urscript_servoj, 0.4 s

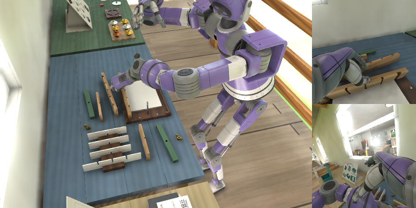R joints 96 46 -27 128 -97 69 -106, 413 -32 457, 1 81 -59, 92 22 31, 96, tips 15 -12 123, 21 106 124, 4 106 125, -13 107 122. L joints 111 8 -106 86 49 -45 105, 540 -170 79, -8 -47 -88, -100 9 4, 23, tips 15 -26 124, 24 -64 125, 6 -64 126, -10 -38 62. Torso joints 455. Base. Camera 751 873 946, -26 -68 -69, -93 37 0
servoj([1.6731, 0.8064, -0.4710, 2.2304, -1.6960, 1.1999, -1.8497]) # right
rq_move(0) # right
set_thumb([0.015, -0.012, 0.123]) # right
set_index([0.021, 0.106, 0.124]) # right
set_middle([0.004, 0.106, 0.125]) # right
set_ring([-0.013, 0.107, 0.122]) # right
servoj([1.9314, 0.1368, -1.8550, 1.5004, 0.8631, -0.7809, 1.8315]) # left
rq_move(195) # left
set_thumb([0.015, -0.026, 0.124]) # left
set_index([0.024, -0.064, 0.125]) # left
set_middle([0.006, -0.064, 0.126]) # left
set_ring([-0.010, -0.038, 0.062]) # left
set_torso([0.455])
set_base([0.000, 0.000, 0.0000])

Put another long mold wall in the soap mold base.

servoj([1.6749, 0.8049, -0.4722, 2.2310, -1.6975, 1.2009, -1.8477]) # right
servoj([1.8851, -0.0306, -1.8316, 1.1937, 0.8922, -0.7456, 1.7608]) # left
rq_move(148) # left
set_thumb([0.015, -0.019, 0.124]) # left
set_index([0.024, -0.074, 0.125]) # left
set_middle([0.006, -0.074, 0.126]) # left
set_ring([-0.010, -0.040, 0.066]) # left
set_base([0.000, 0.000, -0.0001])
